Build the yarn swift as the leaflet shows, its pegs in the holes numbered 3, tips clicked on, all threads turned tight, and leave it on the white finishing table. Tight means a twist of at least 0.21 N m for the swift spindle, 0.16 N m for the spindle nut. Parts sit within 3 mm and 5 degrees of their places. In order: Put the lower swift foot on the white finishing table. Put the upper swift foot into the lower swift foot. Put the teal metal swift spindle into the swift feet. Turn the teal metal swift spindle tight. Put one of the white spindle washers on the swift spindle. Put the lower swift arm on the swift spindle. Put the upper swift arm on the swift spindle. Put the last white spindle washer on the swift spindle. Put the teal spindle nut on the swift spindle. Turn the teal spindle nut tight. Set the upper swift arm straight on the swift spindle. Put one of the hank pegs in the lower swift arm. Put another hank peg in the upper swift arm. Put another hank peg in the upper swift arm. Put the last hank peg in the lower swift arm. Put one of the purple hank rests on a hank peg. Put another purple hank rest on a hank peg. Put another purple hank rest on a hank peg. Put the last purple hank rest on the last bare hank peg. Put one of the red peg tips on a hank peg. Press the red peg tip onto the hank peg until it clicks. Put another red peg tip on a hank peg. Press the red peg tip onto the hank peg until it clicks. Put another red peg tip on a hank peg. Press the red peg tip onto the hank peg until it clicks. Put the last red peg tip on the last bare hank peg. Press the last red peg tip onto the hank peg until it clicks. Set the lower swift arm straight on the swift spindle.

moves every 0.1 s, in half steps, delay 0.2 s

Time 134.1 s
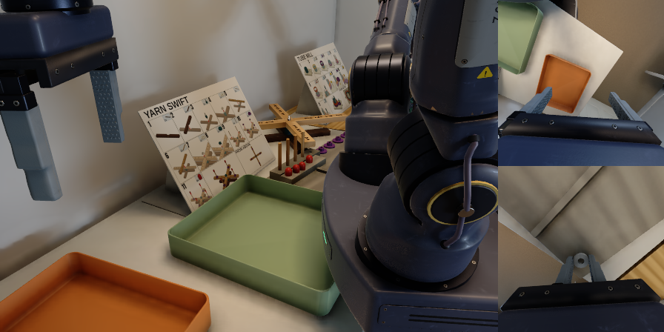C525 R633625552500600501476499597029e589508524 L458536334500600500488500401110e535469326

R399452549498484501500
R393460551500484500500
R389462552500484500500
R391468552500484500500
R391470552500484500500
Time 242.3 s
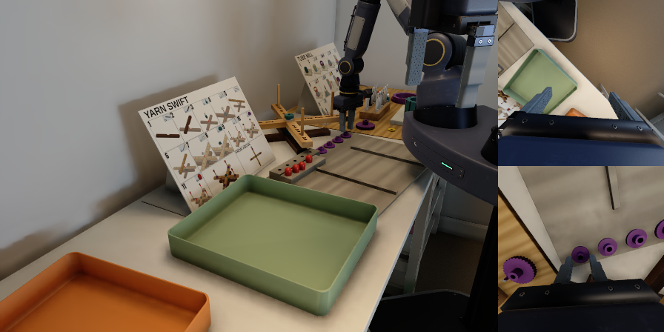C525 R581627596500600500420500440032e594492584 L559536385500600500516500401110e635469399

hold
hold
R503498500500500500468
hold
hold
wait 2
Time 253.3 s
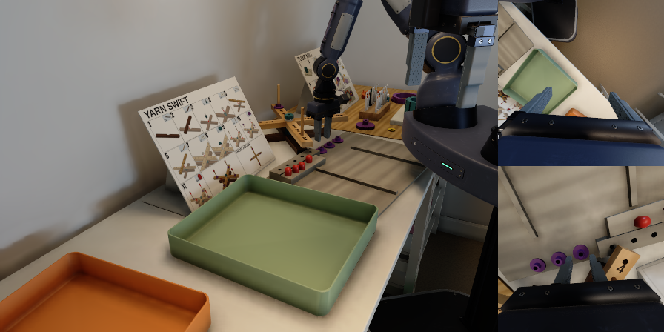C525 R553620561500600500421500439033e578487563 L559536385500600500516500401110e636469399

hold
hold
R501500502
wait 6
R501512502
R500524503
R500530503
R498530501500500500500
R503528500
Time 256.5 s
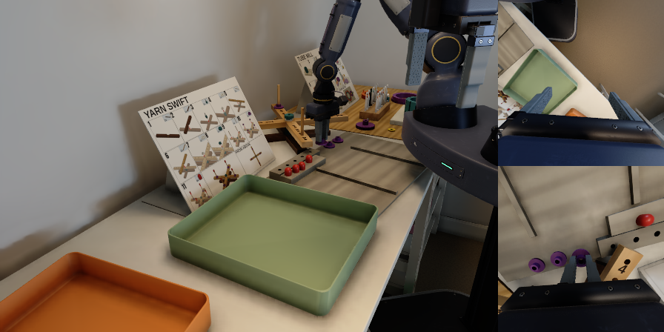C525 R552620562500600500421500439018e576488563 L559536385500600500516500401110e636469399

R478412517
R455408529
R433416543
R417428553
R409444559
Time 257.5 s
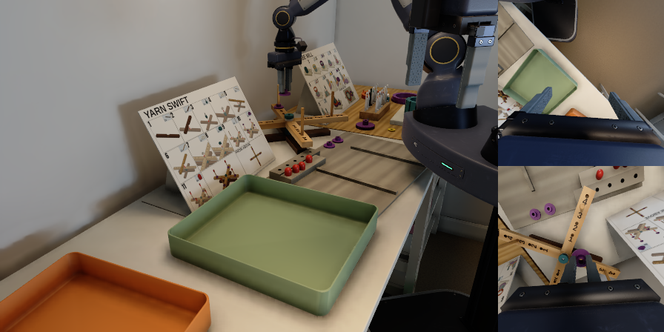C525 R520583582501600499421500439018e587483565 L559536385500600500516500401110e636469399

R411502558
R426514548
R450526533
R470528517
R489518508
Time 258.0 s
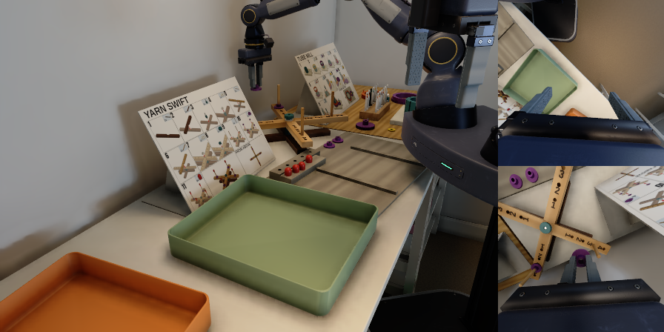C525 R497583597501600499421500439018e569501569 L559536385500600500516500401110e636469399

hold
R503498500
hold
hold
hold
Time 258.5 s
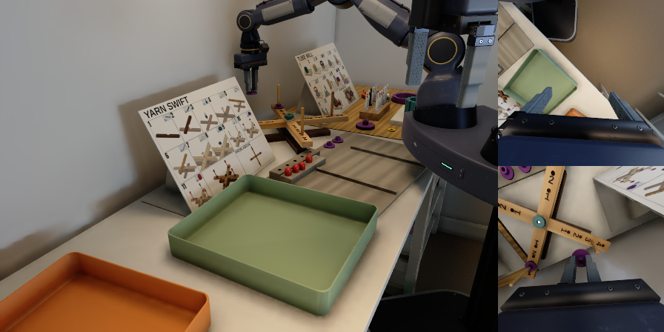C525 R495587598500600500421500439018e565507570 L559536385500600500516500401110e636469399

hold
hold
R502498499
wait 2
R489498486
R476500475
R470502470
R475504474
R485504484
R495508494
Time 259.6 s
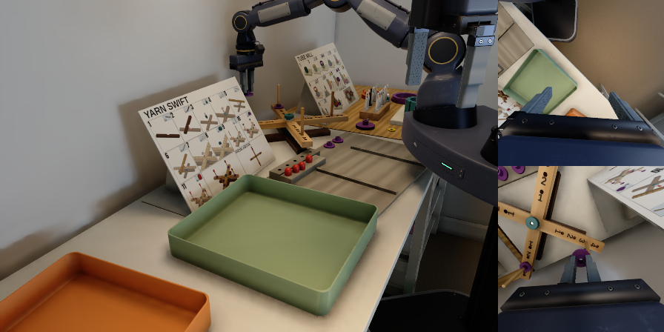C525 R490587594500600500421500439018e562509568 L559536385500600500516500401110e636469399

R500510497
R503514498
R502520499
R503524500
R503528500
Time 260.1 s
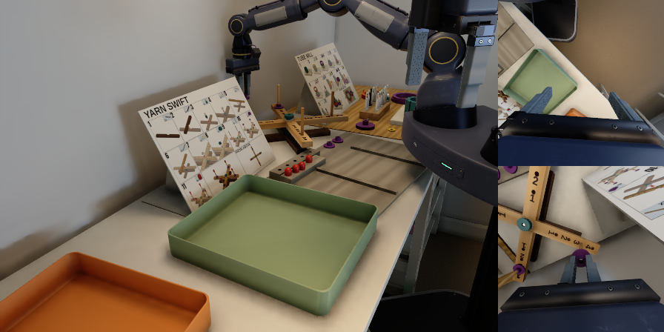C525 R488590592500600500421500439018e560512567 L559536385500600500516500401110e636469399

R503526500
R502516499
hold
hold
hold
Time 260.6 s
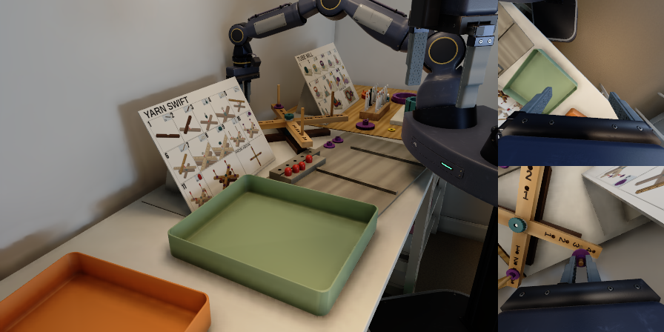C525 R488597592500600500421500439018e559514567 L559536385500600500516500401110e636469399

hold
hold
R504498499
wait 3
R502514499
R503532498
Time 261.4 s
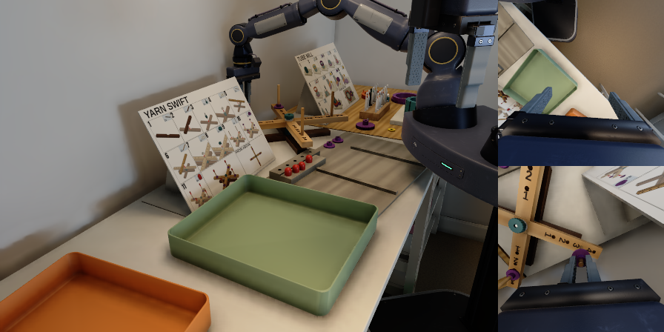C525 R488597592500600500421500439018e559514567 L559536385500600500516500401110e636469399

R504546499
R503548500
R502546499
R502538499
R503528498
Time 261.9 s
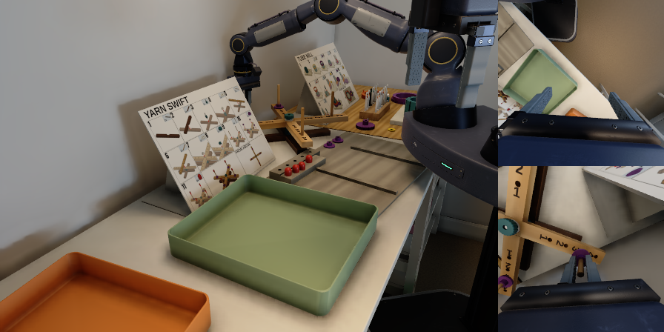C525 R489605592500600500421500439018e557518568 L559536385500600500516500401110e636469399

R502520499501500502512
hold
hold
R503498500
hold
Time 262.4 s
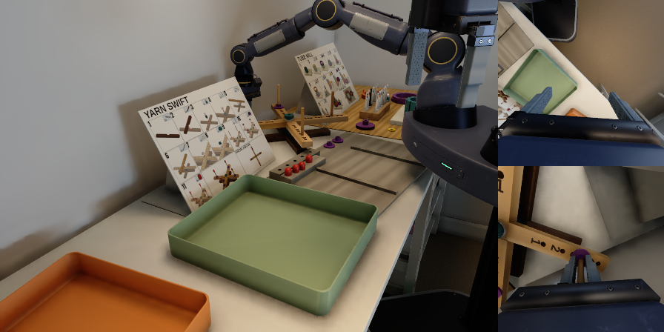C525 R488613592500600500421500439023e556522568 L559536385500600500516500401110e636469399

hold
hold
R502476499
R502454499
R503432498
R503420498
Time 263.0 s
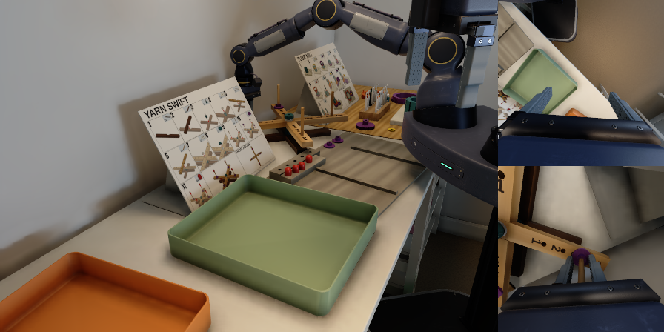C525 R488611592500600500421500439030e556521568 L559536385500600500516500401110e636469399

R503416500
R510420500
R545436496
R584458492499500498503e567414512
R616484490
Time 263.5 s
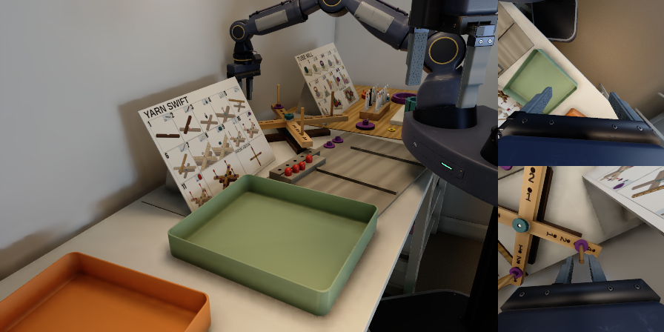C525 R489592592500600500421500439030e560511567 L559536385500600500516500401110e636469399

R624510489
R626526487
R626534487
R624538489
R624542489
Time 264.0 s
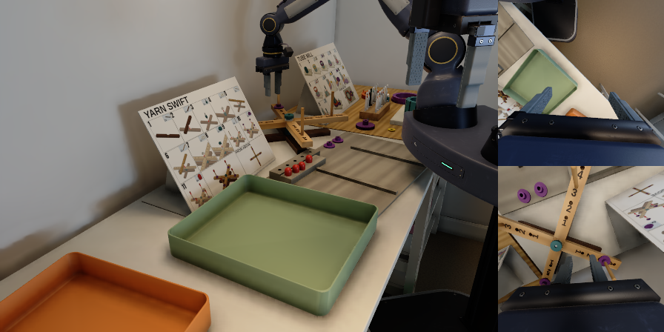C525 R517590590500600500421500439033e580489569 L559536385500600500516500401110e636469399

R622546488
R619552488
R619556488
R613560490
R598562491
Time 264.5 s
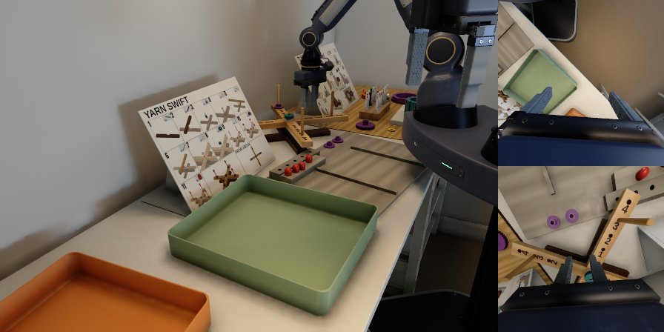C525 R548602586500600500421500439033e593481569 L559536385500600500516500401110e636469399

R575558493
R549550495
R530540497
R514522499
hold
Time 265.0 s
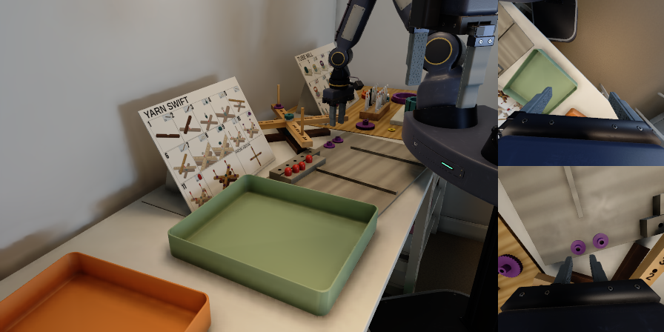C525 R570617584500600500421500439033e593484574 L559536385500600500516500401110e635469399

hold
R502498499
hold
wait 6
R500512500501498502500
R500524503
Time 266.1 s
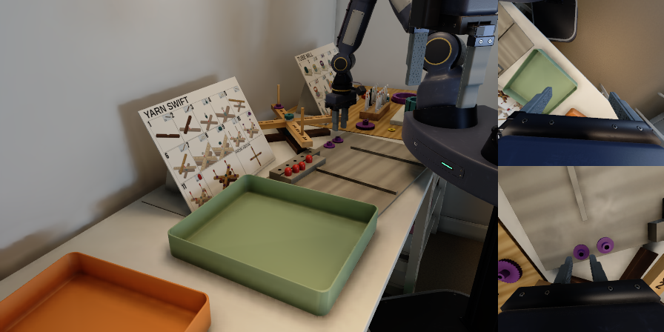C525 R572620584500600500421500439033e591486575 L559536385500600500516500401110e636469399

R500532503
R500532503
R500528500
R502520499
R502510499
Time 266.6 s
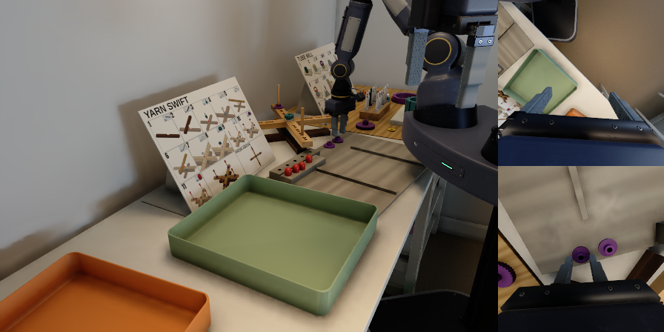C525 R571626585500600500421500439033e586491577 L559536385500600500516500401110e635469399

hold
hold
R503498500498500501468
hold
hold
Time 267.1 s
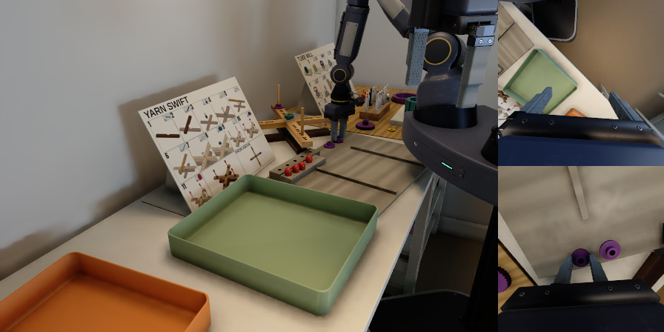C525 R571629584500600500421500439033e584494578 L559536385500600500516500401110e636469399

hold
hold
hold
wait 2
R501478502
R504452505
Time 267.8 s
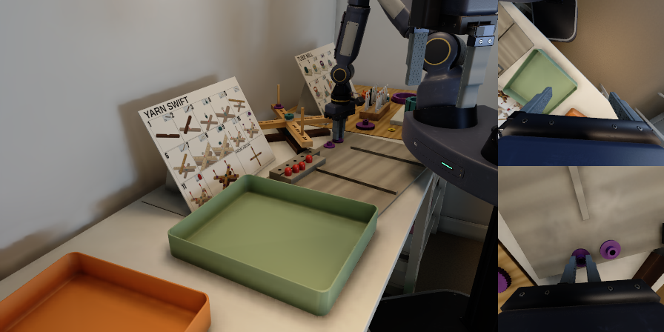C525 R571629585499600499421499439018e585494579 L559536385500600500516500401110e636469399

R506422515
R511400527
R512384539
R514382542
R513394538
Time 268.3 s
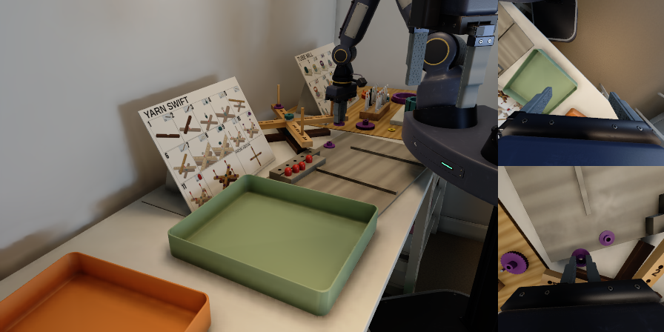C525 R573611589499600500421499439018e597483575 L559536385500600500516500401110e636469399

R511412534
R510434530
R508458524
R505478514
hold
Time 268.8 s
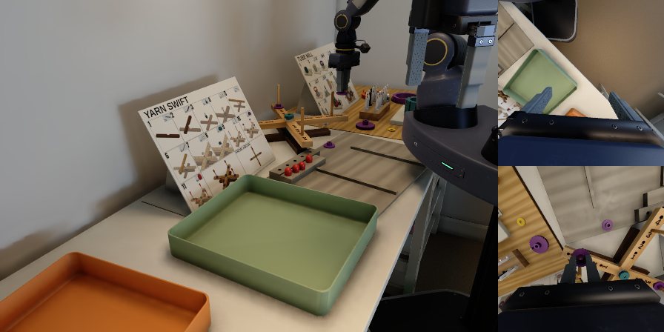C525 R575588598499600500421499439018e614472564 L559536385500600500516500401110e635469399

hold
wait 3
R501500502
hold
hold
R502500499
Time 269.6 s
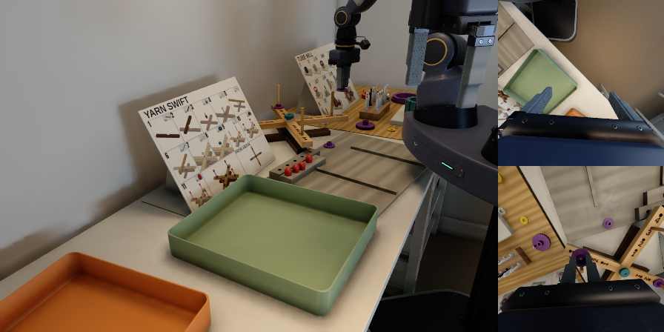C525 R575587599500600500421499439018e615471563 L559536385500600500516500401110e635469399

hold
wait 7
R492498513502500499500
R483498528
R477500535
R478502537
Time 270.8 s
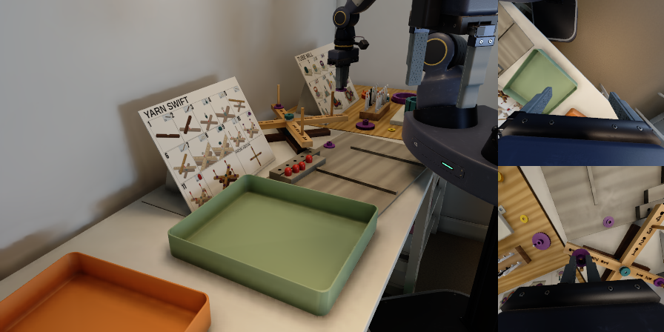C525 R574587601500600500421500439018e615471564 L559536385500600500516500401110e635469399

R482502529
R490504517
R498506507
R501508502
R502510499
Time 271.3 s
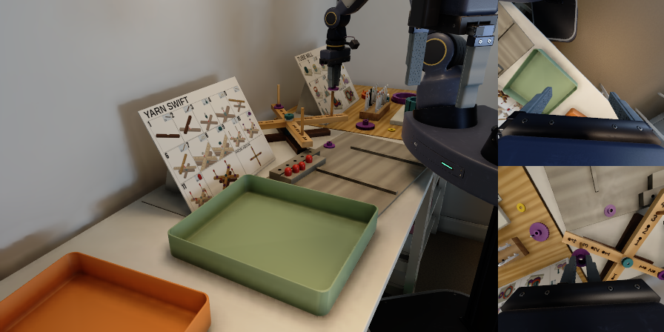C525 R569588608500600500421500439018e610475568 L559536385500600500516500401110e635469399

R502514499
R503520500
R503524500
R503526500
R502524499
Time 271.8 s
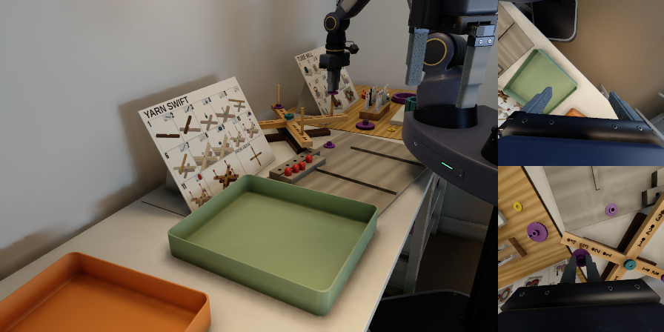C525 R569593608500600500421500439018e607477571 L559536385500600500516500401110e635469399

R502516499
hold
hold
hold
hold
R503516500
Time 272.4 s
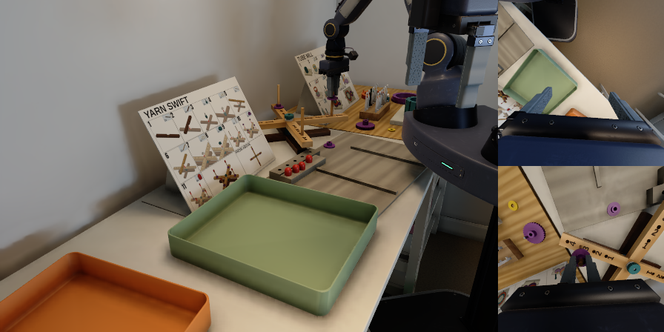C525 R569596608500600500421500439018e605478572 L559536385500600500516500401110e635469399

R503532500
R504546499
R503550498e483526528
R502546499
R502540499
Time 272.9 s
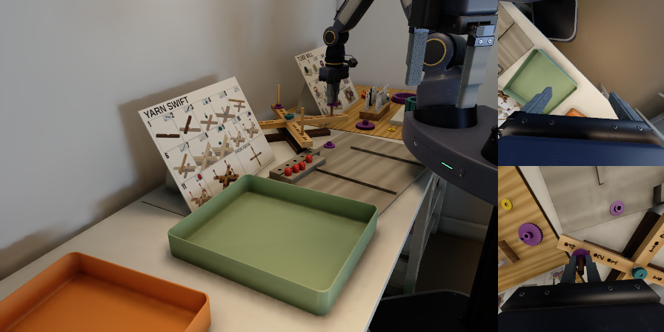C525 R569604608500600500421500439018e602481575 L559536385500600500516500401110e635469399

R502530499
R503520500500500500512
R503508500
hold
hold
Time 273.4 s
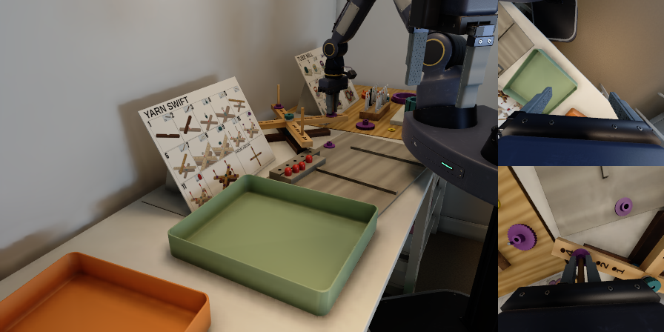C525 R569613608500600500421500439018e598487580 L559536385500600500516500401110e635469399

hold
hold
R502480499
R502460499
R502440499
R503430498
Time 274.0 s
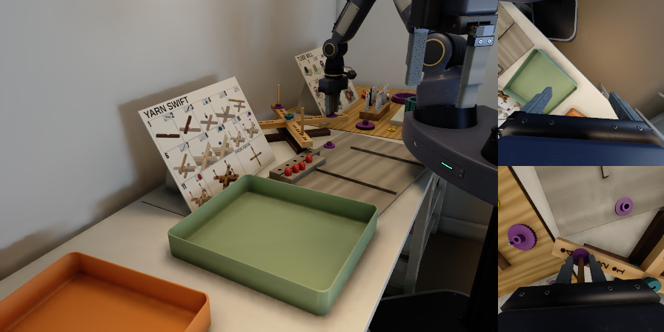C525 R569612608501600500421500439030e599486580 L559536385500600500516500401110e635469399

R502422499
R500424497
R498426481
R494436459500500500503
R488478431
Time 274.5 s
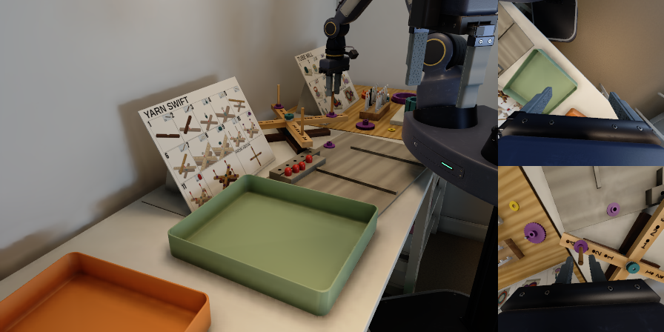C525 R569593608500600500421500439030e607477571 L559536385500600500516500401110e635469399

R484526412
R483560408
R484576409
R487586420
R489588433498500501500
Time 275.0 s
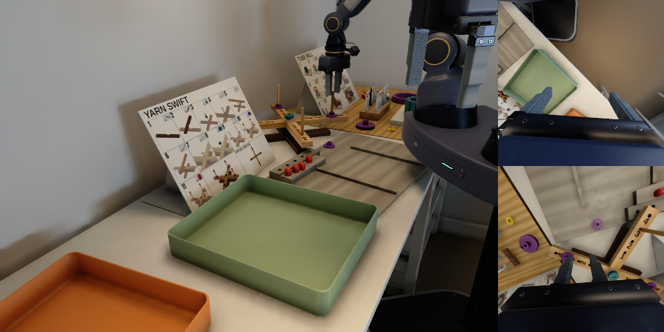C525 R565592590500600500421501439033e609474566 L559536385500600500516500401110e635469399

R491584449
R496576465
R498558481
R500542490
R502520496
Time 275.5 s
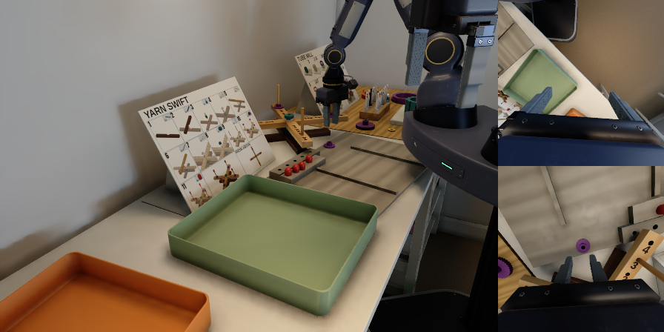C525 R562615574500600500421500439033e590483570 L559536385500600500516500401110e636469399

hold
hold
hold
hold
hold
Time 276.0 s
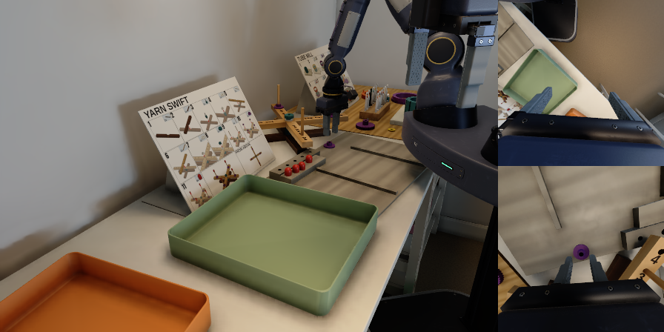C525 R562620573500600500421500439033e585487571 L559536385500600500516500401110e636469399

hold
R500512500
R498526501
R500532503500498500500
R500530503
R501526502
R502522499501500502500
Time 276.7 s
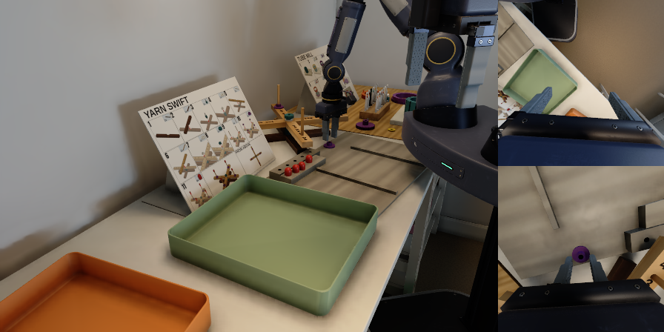C525 R562626573500600500422500438033e580492572 L559536385500600500516500401110e636469399

R502512499
hold
hold
R503498500500500500468
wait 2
R502500499
hold
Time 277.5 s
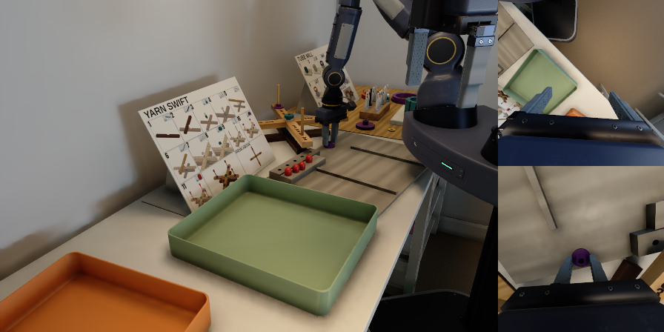C525 R562629573500600500422500438033e577494572 L559536385500600500516500401110e636469399

hold
hold
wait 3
R500482500
R496462498
R487436492e551456494
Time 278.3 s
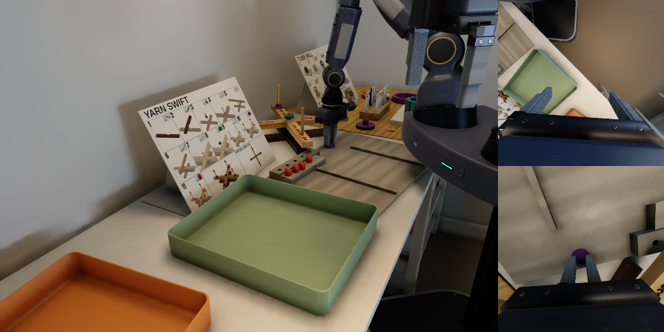C525 R562630573500600500422500438018e577494572 L559536385500600500516500401110e636469399

R476418488
R466406485
R460400483
R456400481
R456406481
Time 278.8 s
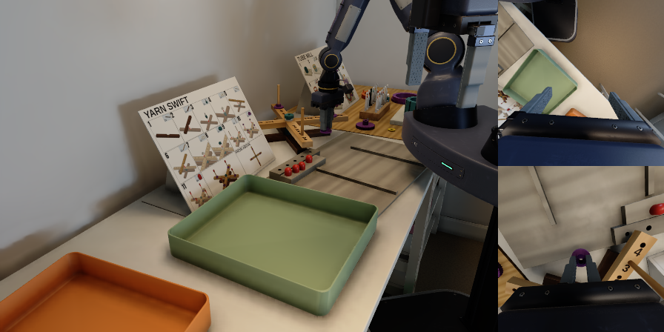C525 R557612571500600500422500438018e590483569 L559536385500600500516500401110e636469399

R460420483
R465436484
R470458487
R478474491
R489490496
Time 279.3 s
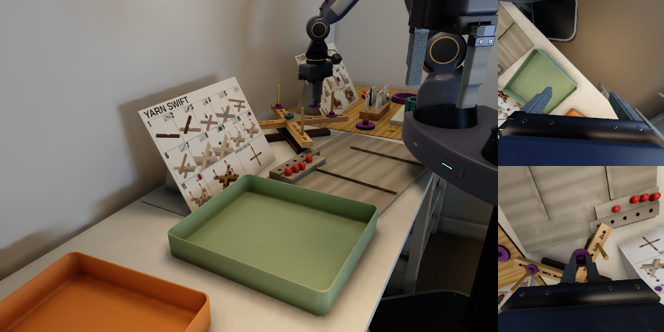C525 R545590566500600500422500438018e600475563 L559536385500600500516500401110e636469399

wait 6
R502498499
hold
hold
hold
R489500488
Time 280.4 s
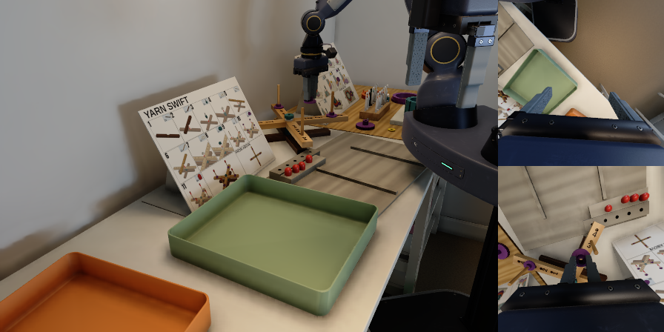C525 R542587565500600500422500438018e600475562 L559536385500600500516500401110e636469399

R475502477
R471504472
R476504478
R486506485498500501500
R495508494
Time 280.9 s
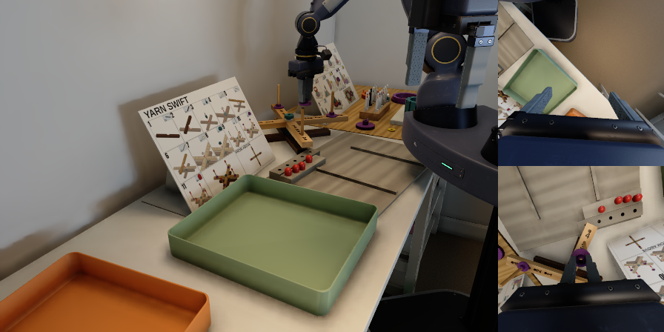C525 R537587561500600500422500438018e596476562 L559536385500600500516500401110e636469399

R500510500
R501514502500500500500
R503520500
R504526499
R503528500
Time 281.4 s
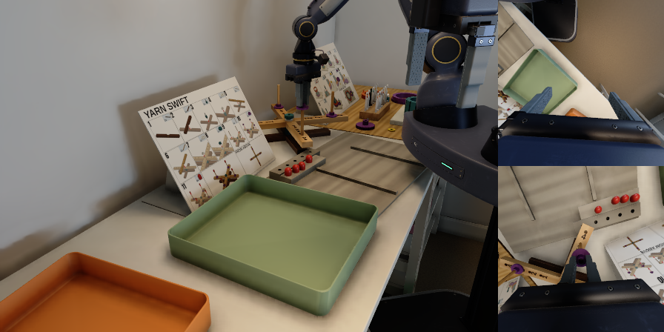C525 R536591560500600500422500438018e593477562 L559536385500600500516500401110e636469399

R503528500
R502518499
hold
hold
hold
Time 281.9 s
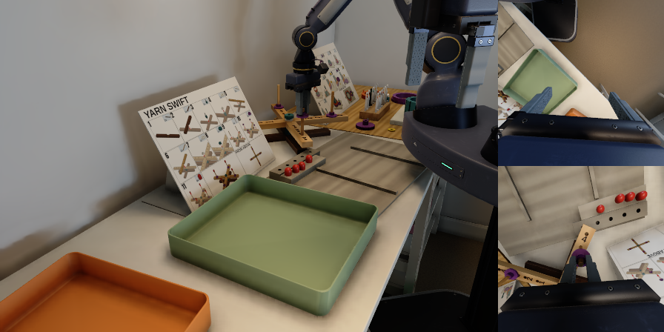C525 R536597559500600500422500438018e588480563 L559536385500600500516500401110e636469399

hold
R501514502
R503532500
R503546500
R502550499
R502548499
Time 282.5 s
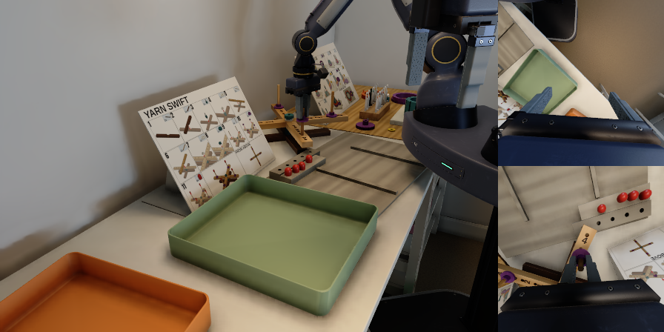C525 R536601559500600500422500438018e586481563 L559536385500600500516500401110e636469399

R503540500e474524509
R503528500
R503520500500500500512
R502510499
hold
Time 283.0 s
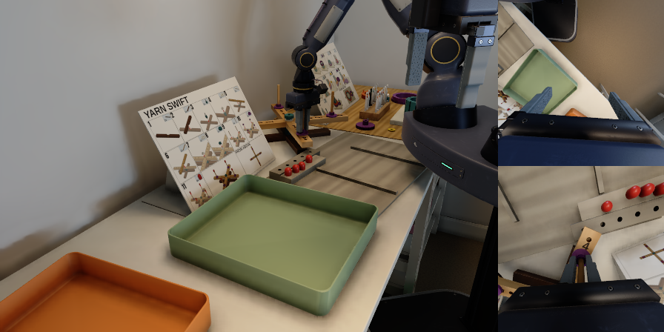C525 R536612559500600500422500438018e579487564 L559536385500600500516500401110e636469399

hold
hold
hold
hold
hold
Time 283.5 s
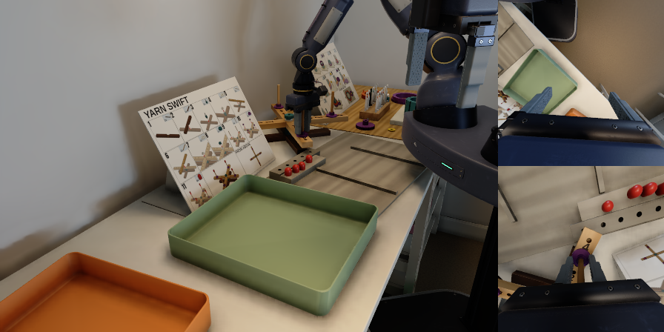C525 R536613559500600500422500438030e578488564 L559536385500600500516500401110e636469399

R501478502
R501458502
R502436499
R502426499
R501422502
R503422498
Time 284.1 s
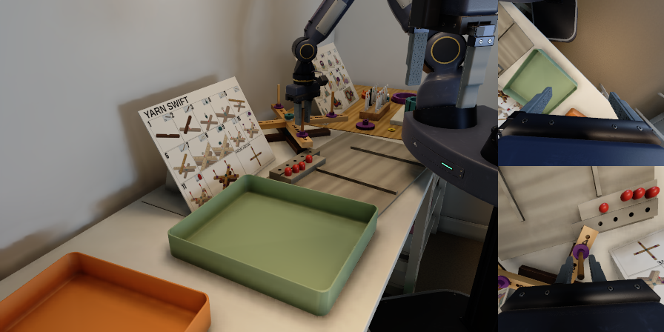C525 R536601559500600500422500438030e586482563 L559536385500600500516500401110e636469399

R503430475500496500500
R505448451500490500503
R509498426500488500500
R509548413500486500500
R509582416500484500500
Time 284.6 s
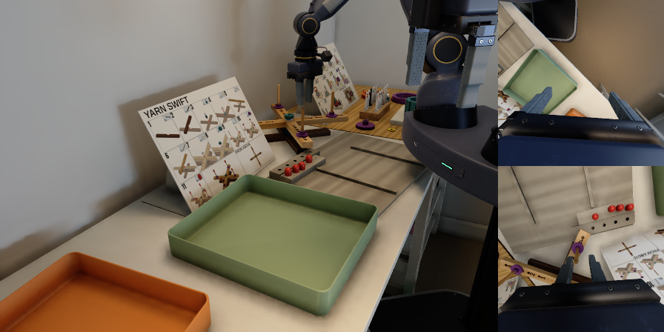C525 R536587553499600500424499434030e594476561 L559536385500600500516500401110e636469399

R509590426500486500500
R509586443500490500500
R509578458500494500500e432542476
R503560475498496501500
R503544488
